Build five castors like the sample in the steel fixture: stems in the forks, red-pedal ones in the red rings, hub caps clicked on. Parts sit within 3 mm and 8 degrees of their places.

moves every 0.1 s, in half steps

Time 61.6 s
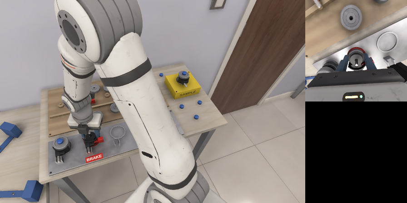C550 R447673343500600500600500497048e483534311

R501460506500500500520
R500460539500494500500
R501476576500488500500
R499494602500486500500
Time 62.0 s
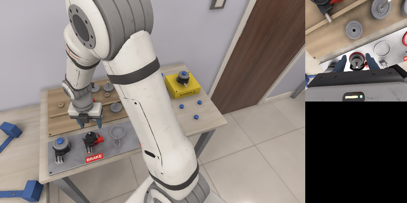C550 R447666350500600500600500501060e487532312

R499504604500484500500
R500512588500486500500
R500518569500490500500
R500518541500494500500
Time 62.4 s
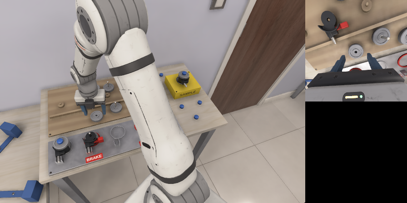C550 R447669369500600499599500511068e485538322

R501516516
hold
R500504500
hold
hold
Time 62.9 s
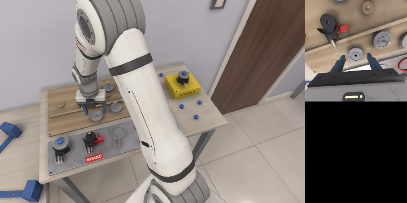C550 R447670370500600500599500511068e484539324

hold
R500516500
R498530502
R498532502
